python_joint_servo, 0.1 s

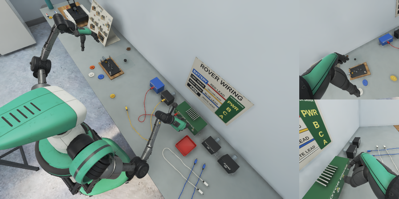R joints 31 27 -12 104 -18 -95 116, 596 -384 947, 69 -9 -71, -13 -99 0, 14, tips 15 26 125, 15 68 126, 6 43 74, -10 40 66, -22 39 59. L joints 95 67 -41 100 78 -105 25, 477 359 1234, 0 0 -100, -100 0 0, 96, tips 15 12 123, 21 -106 124, 4 -106 125, -13 -107 122, -28 -104 102. Torso joints 248. Base. Camera 116 -448 1911, 40 32 -86, 66 -75 3
right.servo_j([0.537, 0.465, -0.217, 1.809, -0.323, -1.656, 2.019])
right.gripper.move(0.014)
right.move_thumb(0.015, 0.026, 0.125)
right.move_index(0.015, 0.068, 0.126)
right.move_middle(0.006, 0.043, 0.074)
right.move_ring(-0.010, 0.040, 0.066)
right.move_little(-0.022, 0.039, 0.059)
left.servo_j([1.665, 1.165, -0.711, 1.737, 1.358, -1.830, 0.436])
left.gripper.move(0.096)
left.move_thumb(0.015, 0.012, 0.123)
left.move_index(0.021, -0.106, 0.124)
left.move_middle(0.004, -0.106, 0.125)
left.move_ring(-0.013, -0.107, 0.122)
left.move_little(-0.028, -0.104, 0.102)
torso.move(0.248)
base.move(0.000, 0.000, 0.000)

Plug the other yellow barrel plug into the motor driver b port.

right.servo_j([0.444, 0.454, -0.246, 1.942, -0.326, -1.660, 2.005])
right.move_middle(0.006, 0.043, 0.073)
right.move_little(-0.021, 0.039, 0.059)
